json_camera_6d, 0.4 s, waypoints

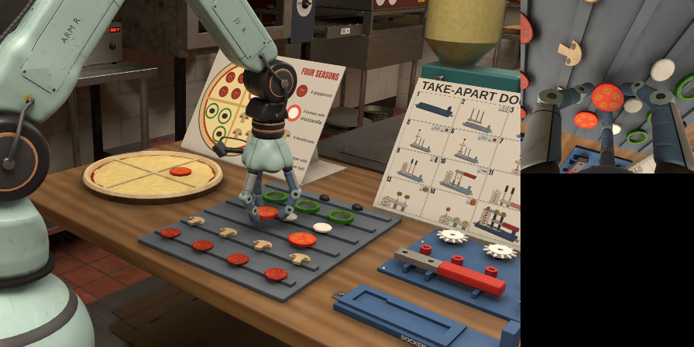R 10 71 1170, -3 94 34, 65 -24 72, 44, tips 0 -30 146, 26 15 146, -26 15 146. Base. Camera 500, 3 -94 -33
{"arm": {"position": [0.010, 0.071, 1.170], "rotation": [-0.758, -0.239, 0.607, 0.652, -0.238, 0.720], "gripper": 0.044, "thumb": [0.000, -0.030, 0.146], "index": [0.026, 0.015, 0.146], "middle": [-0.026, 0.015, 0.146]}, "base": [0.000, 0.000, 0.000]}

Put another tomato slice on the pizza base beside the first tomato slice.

{"arm": {"position": [-0.035, 0.034, 1.236], "rotation": [-0.549, -0.301, 0.779, 0.835, -0.160, 0.527], "gripper": 0.029, "thumb": [0.000, -0.023, 0.144], "index": [0.017, 0.010, 0.143], "middle": [-0.017, 0.010, 0.143]}, "base": [0.000, 0.000, 0.000]}
